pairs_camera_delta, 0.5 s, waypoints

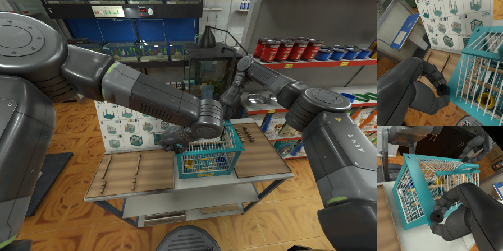R 192 -46 604, 0 73 68, -68 50 -53, 20, tips 15 28 124, 24 63 126, 7 64 126, -10 40 66, -21 39 60. L -41 86 464, 0 74 67, 87 33 -37, 19, tips 16 -30 125, 23 -64 125, 7 -63 125, -10 -43 56, -22 -42 51. Base. Head -5 43. Camera 628, 0 -73 -68

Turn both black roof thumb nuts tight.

R: position x=+0 y=+0 z=+0 grip=-18 thumb thumb_x=+1 thumb_y=+15 thumb_z=-3 index index_x=-1 index_y=-8 index_z=-2 middle middle_x=-1 middle_y=-5 middle_z=-2 ring ring_x=+0 ring_y=+0 ring_z=-3 little little_x=+1 little_y=+0 little_z=-3 | L: position x=+0 y=+0 z=+0 rotation rx=-0.1 ry=+15.9 rz=+14.5 grip=-15 thumb thumb_x=+0 thumb_y=-9 thumb_z=-2 index index_x=-1 index_y=+3 index_z=-1 middle middle_x=+0 middle_y=+5 middle_z=-2 ring ring_x=+0 ring_y=+0 ring_z=+0 little little_x=+1 little_y=+1 little_z=+0 | base forward=+0 left=+0 turn_left=+0.0 | head pan=+0.0 tilt=-0.1
